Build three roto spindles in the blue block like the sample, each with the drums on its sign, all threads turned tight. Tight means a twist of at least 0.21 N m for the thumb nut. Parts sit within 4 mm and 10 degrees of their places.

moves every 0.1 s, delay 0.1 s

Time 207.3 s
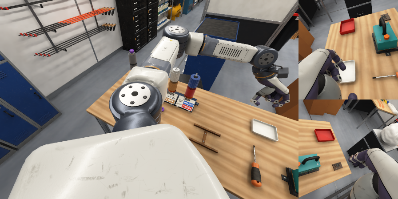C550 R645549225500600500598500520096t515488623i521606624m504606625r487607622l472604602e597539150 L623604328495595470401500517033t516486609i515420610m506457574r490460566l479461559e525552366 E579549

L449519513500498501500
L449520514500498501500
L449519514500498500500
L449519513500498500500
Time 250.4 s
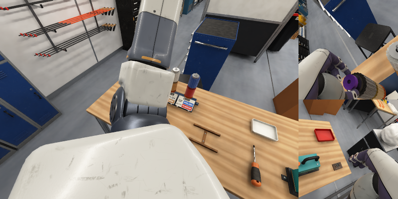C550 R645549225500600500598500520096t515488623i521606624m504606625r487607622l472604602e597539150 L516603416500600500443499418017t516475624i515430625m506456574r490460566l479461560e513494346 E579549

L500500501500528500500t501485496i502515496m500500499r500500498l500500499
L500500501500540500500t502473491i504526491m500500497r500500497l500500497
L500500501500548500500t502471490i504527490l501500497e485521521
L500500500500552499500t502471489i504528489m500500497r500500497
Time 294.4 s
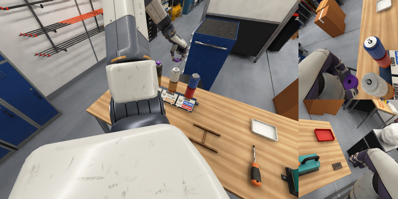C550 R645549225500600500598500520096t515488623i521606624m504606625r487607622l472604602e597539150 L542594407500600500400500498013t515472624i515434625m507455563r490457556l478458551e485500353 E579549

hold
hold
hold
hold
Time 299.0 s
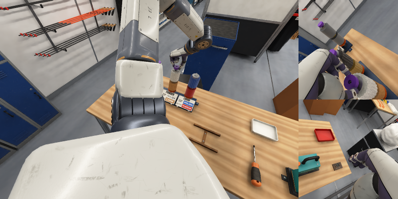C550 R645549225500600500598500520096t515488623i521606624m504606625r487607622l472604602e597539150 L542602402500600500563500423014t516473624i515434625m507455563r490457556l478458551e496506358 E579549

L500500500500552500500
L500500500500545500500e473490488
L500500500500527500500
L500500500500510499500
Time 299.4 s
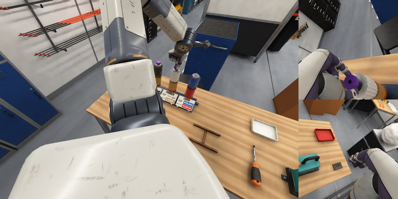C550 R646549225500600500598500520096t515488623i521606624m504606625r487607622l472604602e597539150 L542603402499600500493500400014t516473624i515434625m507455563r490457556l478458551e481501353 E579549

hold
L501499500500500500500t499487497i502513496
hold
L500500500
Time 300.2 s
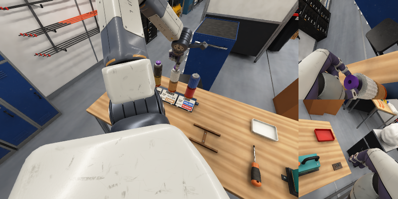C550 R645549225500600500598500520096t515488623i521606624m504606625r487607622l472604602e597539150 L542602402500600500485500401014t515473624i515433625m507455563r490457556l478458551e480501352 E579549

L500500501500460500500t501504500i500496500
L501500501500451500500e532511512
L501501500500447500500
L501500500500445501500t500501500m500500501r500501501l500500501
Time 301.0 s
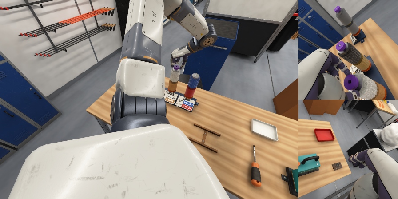C550 R645549225500600500598500520096t515488623i521606624m504606625r487607622l472604602e597539150 L542602402500600500590500456021t516478624i515428625m507456566r490458558l478459553e503511361 E579549

L500500500500445500500l500500503
L500500500500445500500m500500502r500500502l500500502
L500501500500445500500m500500502r500500502
L500500500500446500500r500500502
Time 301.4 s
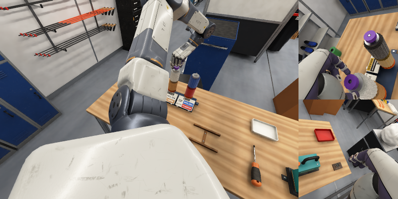C550 R645549225500600500598500520096t515488623i521606624m504606625r487607622l472604602e597539150 L542602402500600500590500544022t515479624i515427625m506456573r490460563l478460557e511520364 E579549

L499500500500445499500r500500502l501500501
L499500500500445499500m500500501
L499500500500445500500
L500500500500446500500l500501501
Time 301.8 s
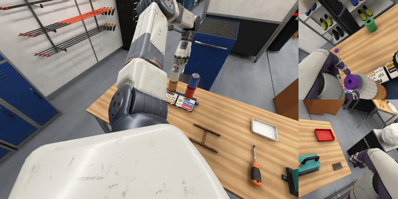C550 R645549225500600500598500520096t515488623i521606624m504606625r487607622l472604602e597539150 L542602402500600500530500595022t515479624i515427625m506456574r490460566l479460559e505527367 E579549

L500500500500447500500e460492498
L500500499500446500500
L500499499500445500500e468470486
L500499499500445499500
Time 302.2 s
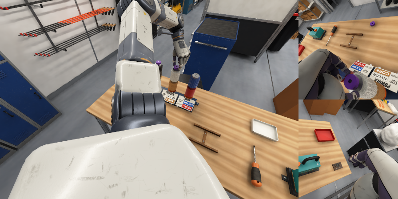C550 R645549225500600500598500520096t515488623i521606624m504606625r487607622l472604602e597539150 L543603402499600500453500588022t515479624i515427625m506456574r490460566l479461560e490524366 E579549

L499499500500445500500
L499500500500444500500
L499500501501445500500
L499500501501445500500
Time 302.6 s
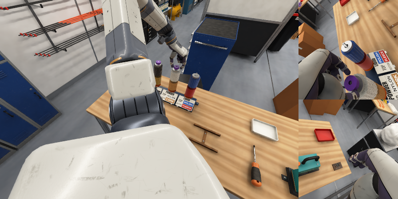C550 R645549225500600500598500520096t515488623i521606624m504606625r487607622l472604602e597539150 L543602401500600499403500526022t515479624i515427625m506456574r490460566l479461560e480509358 E579549

L499499500501445501500
L500500500501449501500
L501500500501454500500
L500500500501470500500
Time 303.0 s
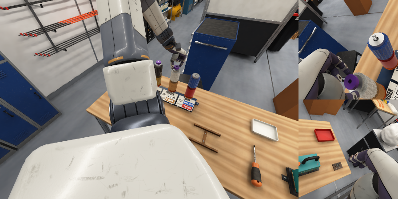C550 R645549225500600500598500520096t515488623i521606624m504606625r487607622l472604602e597539150 L542602402500600499414500449022t515479624i515427625m506456574r490460566l479461560e483496349 E579549

L500500501
L500500501500498500500
hold
hold
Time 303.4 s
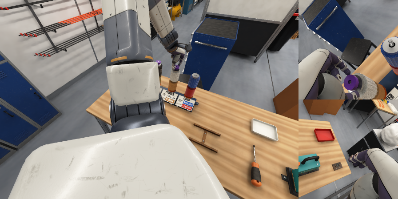C550 R645549225500600500598500520096t515488623i521606624m504606625r487607622l472604602e597539150 L542602402500600500431500428022t515479624i515427625m506456574r490460566l479461560e487492346 E579549

hold
hold
L501500500
L501500500
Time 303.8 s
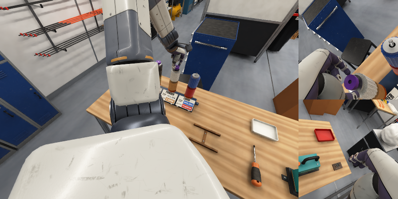C550 R645549225500600500598500520096t515488623i521606624m504606625r487607622l472604602e597539150 L542602402500600500431500428022t515479624i515427625m506456574r490460566l479461560e488492346 E579549

hold
hold
hold
L500501500500502500500t500495500i500504500
L500502501500505500500
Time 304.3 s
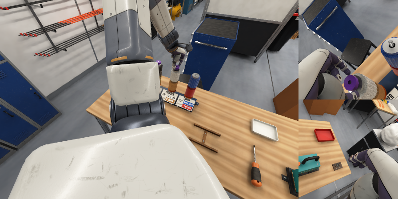C550 R645549225500600500598500520096t515488623i521606624m504606625r487607622l472604602e597539150 L543602401500600500431500428022t515479624i515427625m506456574r490460566l479461560e488492346 E579549

L500502501500510500500t500495500i500504500
L500501500500516500500t500497500i500504500
L500500500500527500500t501491498i501509498m500500499r500500499l500500499
L500500500500538500500t502477493i503522493m500500497r500500497l501500498
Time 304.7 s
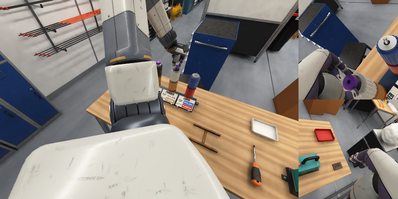C550 R645549225500600500598500520096t515488623i521606624m504606625r487607622l472604602e597539150 L543603402500600500421500439016t515474624i515431625m506456574r490460566l479461560e485494348 E579549

L500500501500547500500t503467487i505531487l501500497
L500500501500551500500t502470489i505528489m500500497r500500497
L500499501500552500500t501472490i504526490m500500497r500500497l501500497
L500500500500552500500t502474491i499525491m500500497r500500497
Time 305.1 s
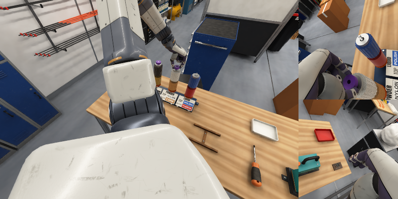C550 R646549225500600500598500520096t515488623i521606624m504606625r487607622l472604602e597539150 L543603402500600500400500499012t516472624i520434625m506456571r490460563l479461557e480504355 E579549

L501499499499553500500t508472490i493526489m500500497r500500497l501499498
L501499500499553500500t509474491i500524491m500500497r500500497l500500498
L501500501500553500500t506480494i502518494m500500497l500500498
L501500500500552500500t502486496i502513497m500500497r500499497l500500498e528531515
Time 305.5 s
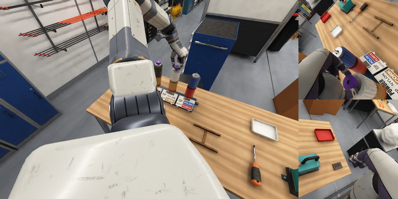C550 R645549225500600500598500520096t515488623i521606624m504606625r487607622l472604602e597539150 L543603402500600500428500570012t517472624i515434625m506456567r490460560l479461554e484519364 E579549

L500500499500551501500t498490497i501509498m500500497l500499498
L500500499500550501500t497494499i501506499
L501500499500551500500t496496499i501505499m500499499r499498500l500499500e541502500
L502500499499552500500t497496499i501505499m500500501l500499501
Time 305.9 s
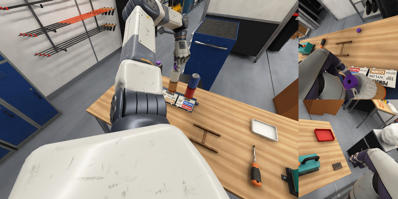C550 R645549225500600500598500520096t515488623i521606624m504606625r487607622l472604602e597539150 L542603402500600501495499600013t518472624i515432625m506456564r490459557l479460552e497529368 E579549

L502500499500553500500m500500502r500499502
L501500499500553500500t499494499i501506499m500500503l500500501
L501500499500553500500t499492498i501509498m500500501
L501500499500553500500t499490497i502510497m500500499r500499499l500500499
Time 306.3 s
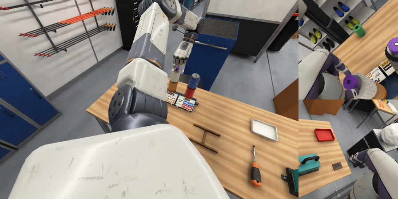C550 R645549225500600500598500520096t515488623i521606624m504606625r487607622l472604602e597539150 L542603402500600500565500576014t517473624i515432626m506456565r490458558l478459553e509525366 E579549

L500500500500553500500t499490497i502511497m500499498r499499498l500499498
L500499500500553500500t499489497i502512497m500499498
L500499499500553500500t499485496i502515496
L500499499501553499500t500479494i503521494r500500499
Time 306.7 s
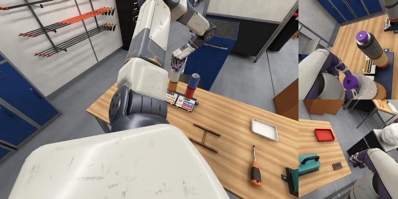C550 R645549225500600500598500520096t515488623i521606624m504606625r487607622l472604602e597539150 L542603402500600499600500508014t517473624i516433625m506455564r490457557l478459551e507518363 E579549

L500499500501552499500
L500499500500552500500t500480494i503520494m500500499
L500499500500553500500t500483495i502517495
L500499500500552500500t499486496i501513496
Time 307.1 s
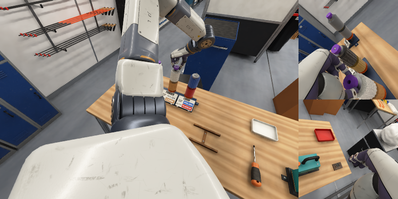C550 R645549225500600500598500520096t515488623i521606624m504606625r487607622l472604602e597539150 L542603402500600500576500436013t516472624i516433625m506455563r490457556l478458551e496511361 E579549

L500499500500552500500t499489497i500511497e468483486
L500499500500552500500t499491498i501509498
L500499499500549499500t499491498i501508498
L499499500500544499500t499492498
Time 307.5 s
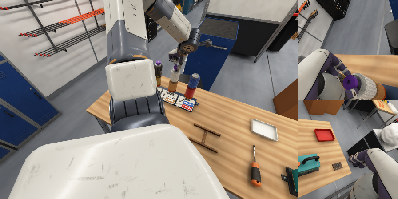C550 R645549225500600500598500520096t515488623i521606624m504606625r487607622l472604602e597539150 L543603402499600499509499400014t516473624i515433625m506455563r490457556l478458551e482504356 E579549

L499499500501528499500t499493498i501507498m500500501
Lt499493499m500501502r500500501l501500501
L500499501500501500500t499492498i501508498
Lt499489497i502512497
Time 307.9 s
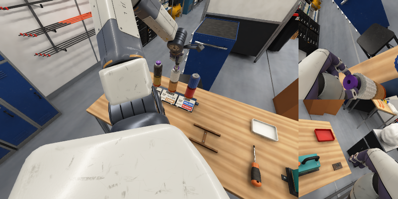C550 R645549225500600500598500520096t515488623i521606624m504606625r487607622l472604602e597539150 L543603401500600500467500406014t516473624i515432625m506455563r490457556l478458551e475503352 E579549

Lt499486497i502514497m500499500r500500499
Lt499487497m500499499l500500499
hold
L499499501t499489497i501511497m500500499
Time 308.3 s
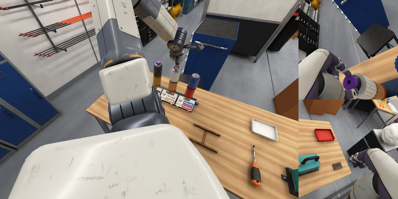C550 R645549225500600500598500520096t515488623i521606624m504606625r487607622l472604602e597539150 L542603401500600500467500405014t515473625i515433626m506455564r490457557l478459551e475502352 E579549

L498499501t499492498i501508498r500499499
Lt499494498i501506498r500499500l500500501
Lt498495499i501504499m500501502r500500502
Lt499496499m500501503r500501503l501501503
Lt499492498i501507498m500501504
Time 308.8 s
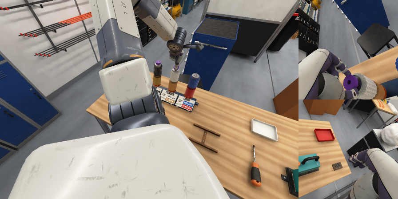C550 R645549225500600500598500520096t515488623i521606624m504606625r487607622l472604602e597539150 L542603402500600500467500405015t515474624i515433625m506455563r490457557l478459552e475502352 E579549

L499499500500498500500t499495499i500504499m500500501r500500501l500500501
L499499500500493500500t500499500i500501500m500500498r500499498l500500499
L500499500500483500500t500502500i500498500m500500498
L500500500500469500500t500504500i500496500m500500498l500500499e518504507
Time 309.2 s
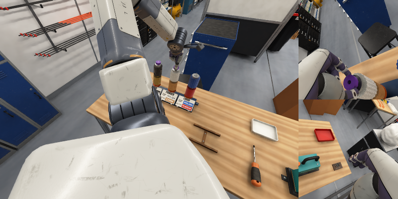C550 R645549225500600500598500520096t515488623i521606624m504606625r487607622l472604602e597539150 L542603402500600500472500404015t516474625i515432625m506456566r490457559l478459553e475502352 E579549

L500500500500457500500t500504500i500495500m500499499l500499499
L501501500500450500500i500497500
L501501500500447501500t500502500m500500501r500501501l500500501
L500501500499446501500m500501503e535518515
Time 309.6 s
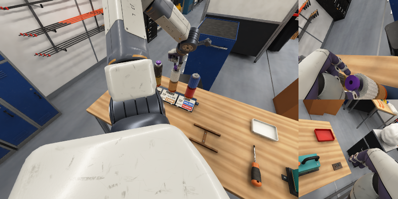C550 R645549225500600500598500520096t515488623i521606624m504606625r487607622l472604602e597539150 L542602402501600500528500404022t515478625i515428625m506455564r490457557l478459552e484506357 E579549

L500501500499446500500m500501506r500502504l501502503
L500500500500446500500m500500506r500500504l500501502
L500501499500446500500m500500506r500501504l501502503
L500500500500446500500m500500505r500500503l501502503
